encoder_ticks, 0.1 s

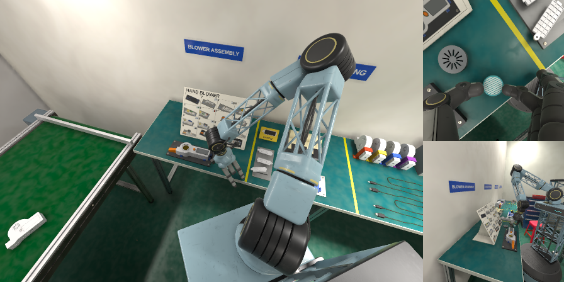R joints 49 59 53 138 83 -59 72, 471 -79 839, 0 -27 -96, -98 -19 5, 34, tips 0 -31 158, 30 97 175, 0 26 160, -30 107 171. Torso joints 569. Camera 12 178 1714, 59 -21 -78, -33 -94 0
2601,2722,2652,3623,2992,1379,2862,34,0,-31,158,30,97,175,0,26,160,-30,107,171,569

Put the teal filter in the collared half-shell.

2607,2689,2694,3620,3052,1373,2826,19,0,-23,155,30,96,175,0,13,154,-30,108,170,571
